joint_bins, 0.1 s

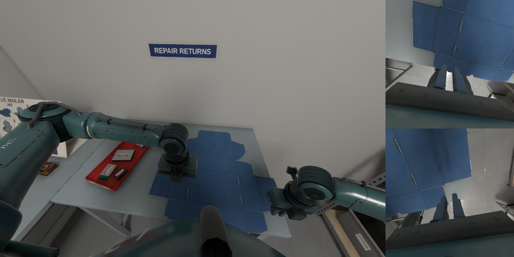R joints 51 70 -79 131 63 -79 63, 302 -263 68, 0 0 -100, -1 -100 0, 14. L joints 84 33 -97 123 80 -84 91, 333 79 145, 0 -1 -100, -1 -100 1, 15. Torso joints 500. Base. Head 7 40. Camera 114 10 578, 76 9 -65, 12 -99 0

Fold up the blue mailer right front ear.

128 128 128 128 128 128 128 1 121 119 121 125 118 132 136 1 127 128 128 128 128 128
